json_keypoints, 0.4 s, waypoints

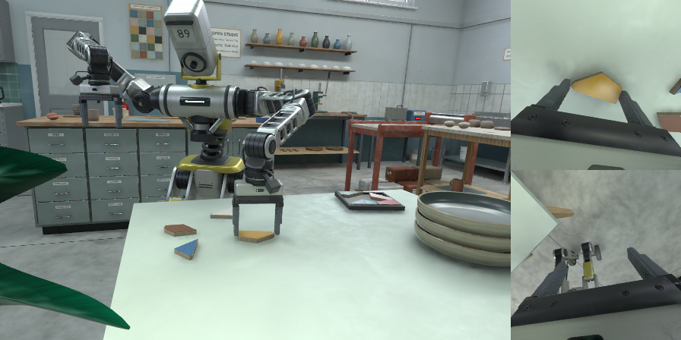R 325 -240 240, 0 0 -100, 0 -100 0, 110. L 560 323 22, 0 0 -100, 32 -95 0, 90. Base. Camera 1323 450 341, -96 -17 -21, -18 98 3
{"right": {"points": [324.9, -240.1, 359.9, 324.8, -175.1, 239.9, 324.9, -305.1, 239.9]}, "left": {"points": [559.5, 323.7, 142.1, 576.9, 271.0, 22.3, 542.2, 375.4, 21.8]}, "base": [0.0, 0.0, 0.000]}

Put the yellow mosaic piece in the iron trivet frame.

{"right": {"points": [324.8, -240.1, 360.0, 324.7, -175.1, 240.0, 324.8, -305.1, 240.0]}, "left": {"points": [534.7, 342.6, 180.7, 552.9, 294.6, 60.9, 516.7, 389.9, 60.5]}}
